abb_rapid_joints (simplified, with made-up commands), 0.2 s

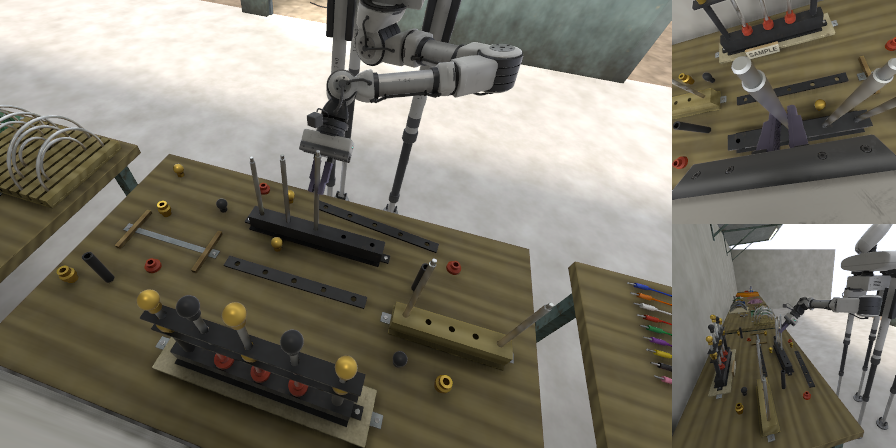R joints -66 100 88 134 126 70 -78, 745 -9 1020, 71 0 -70, 1 -100 1, 12. Torso joints 664. Base. Camera 1247 164 1556, -61 -15 -78, -30 95 5
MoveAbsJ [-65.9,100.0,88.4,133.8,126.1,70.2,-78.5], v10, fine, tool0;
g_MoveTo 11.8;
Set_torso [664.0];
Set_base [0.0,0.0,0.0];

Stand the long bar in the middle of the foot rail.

MoveAbsJ [-65.9,99.9,88.5,133.8,126.2,70.2,-78.5], v10, fine, tool0;
g_MoveTo 32.8;
Set_base [0.0,0.2,0.0];
